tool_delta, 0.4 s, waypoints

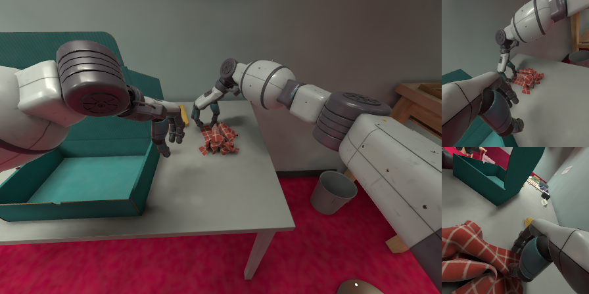R -66 457 668, -1 100 -1, -99 -1 -12, 28, tips 21 34 153, 30 82 155, 5 82 155. L -140 323 369, 0 100 1, -26 1 -96, 39, tips 21 -28 153, 30 -88 155, 6 -88 155. Base. Head -5 42. Camera 490, 0 67 74, 100 0 0

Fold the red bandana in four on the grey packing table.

R500500507500500500501t500500500i500500500m500500500 L500500500500500500501t500500500i500500500m500500500 E499499
